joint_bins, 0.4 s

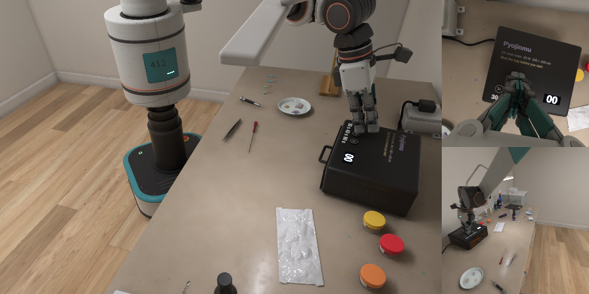R joints -15 63 124 7 71 -22, 864 261 866, 27 20 -94, 59 -81 0, 0. Torso joints 126. Camera 1249 -271 1281, -71 32 -63, 44 90 -4

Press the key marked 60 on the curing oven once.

128 129 129 128 128 128 0 128
